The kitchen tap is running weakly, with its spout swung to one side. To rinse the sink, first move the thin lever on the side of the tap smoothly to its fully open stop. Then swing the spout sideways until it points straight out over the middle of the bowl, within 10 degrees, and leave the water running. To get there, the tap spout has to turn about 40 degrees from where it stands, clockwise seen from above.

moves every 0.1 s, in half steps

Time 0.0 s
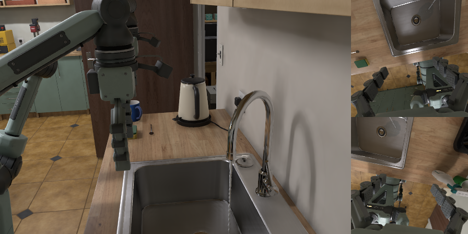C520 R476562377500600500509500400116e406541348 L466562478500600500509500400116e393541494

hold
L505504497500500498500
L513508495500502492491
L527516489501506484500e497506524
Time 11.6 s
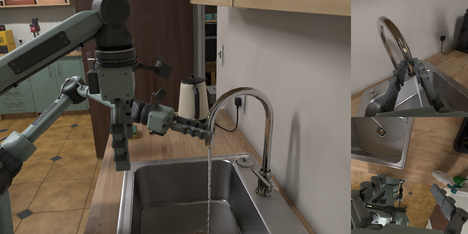C520 R476562377500600501509501400116e406541348 L519585449593522470469500405023e405574529

L490500557500512500500
L493500541500508500500
L499500526500504500500
L499500512
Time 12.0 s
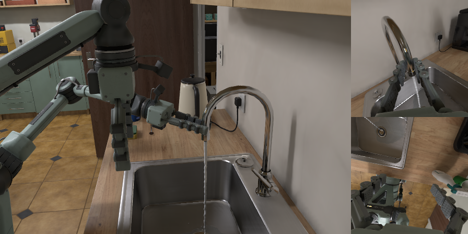C520 R476562377500600501509501400116e406541348 L517585457591522464463500407022e398576535

hold
hold
L502500500500500500518
hold
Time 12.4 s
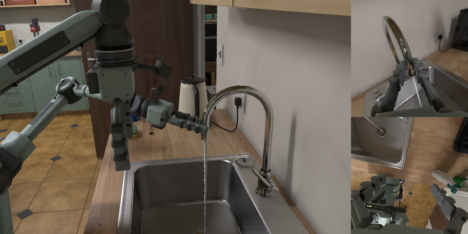C520 R476562377500600500509500400116e406541348 L517585457591522464463500407022e398576536

hold
hold
hold
hold
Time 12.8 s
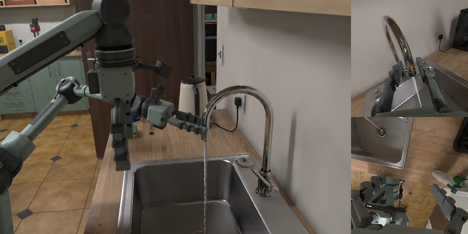C520 R476562377500600500509500400116e406541348 L518585457591522464463500407040e398576536

L496500499500500500519
L487498503
L476494509500500500526
L453488519
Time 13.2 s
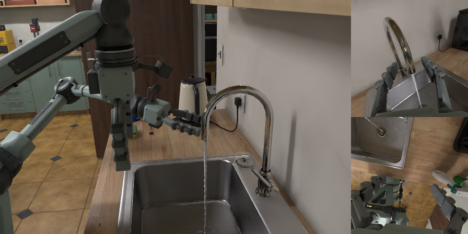C520 R476562377500600501509501400116e406541348 L513584459591522464463500407071e396576537

L433484525502500500510
L424484523e440506532
L423486514500500502503e441508528
L429488507e450512524
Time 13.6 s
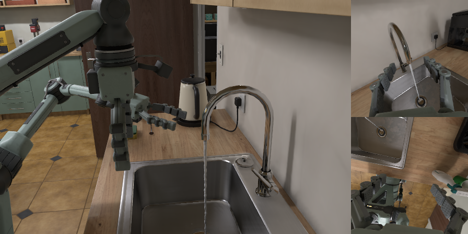C520 R476562377500600501509501400116e406541348 L497581463591522464463500407079e383578544

L440492506e459514520
L456494503
L475496501
L490498500
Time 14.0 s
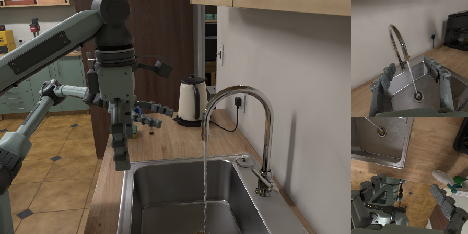C520 R476562377500600501509501400116e407541348 L488579464591522464463500407079e377581547

hold
hold
hold
hold
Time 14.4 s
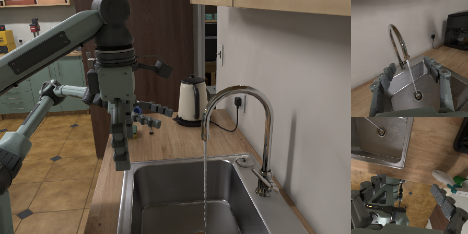C520 R476562377500600500509500400116e406541348 L488579464591523464463500407079e376581548

hold
hold
hold
hold
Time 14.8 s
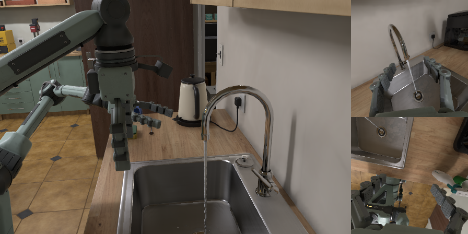C520 R476562377500600500509500400116e406541348 L488579464591523464463500407079e376581548

hold
hold
hold
hold
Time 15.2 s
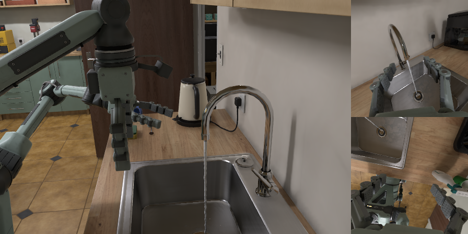C520 R476562377500600500509500400116e406541348 L488579464591523464463500407079e376581548

hold
hold
hold
hold
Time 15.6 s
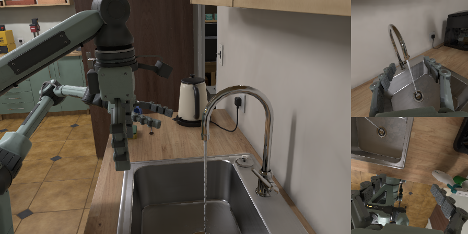C520 R476562377500600500509500400116e406541348 L488579464591523464463500407079e376581548

hold
hold
hold
hold
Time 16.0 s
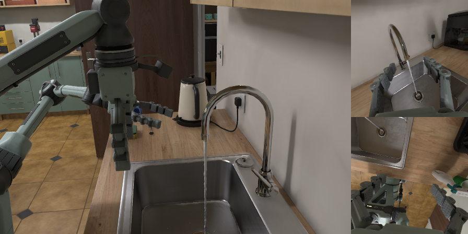C520 R476562377500600500509500400116e406541348 L488579464591523464463500407079e376581548

hold
hold
hold
hold
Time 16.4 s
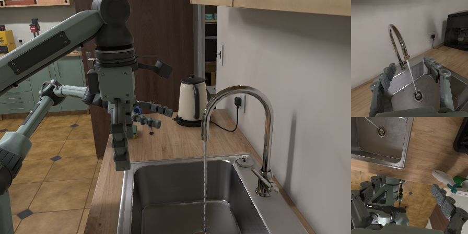C520 R476562377500600500509500400116e406541348 L488579464591523464463500407079e376581548

done
